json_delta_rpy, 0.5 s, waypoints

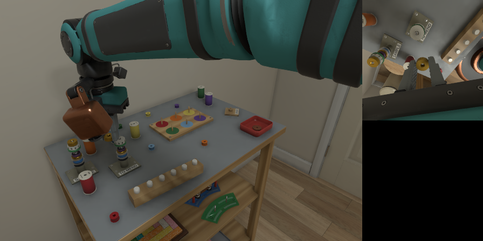R 667 39 147, 0 1 -100, -76 -65 -1, 23. Camera 182 214 456, 66 -56 -50, -66 -75 -3

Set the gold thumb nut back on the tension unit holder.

{"arm": {"position": {"x": 33.5, "y": -38.9, "z": -19.0}, "rotation": {"roll": -0.8, "pitch": 0.2, "yaw": 35.9}, "grip": 0.12}}
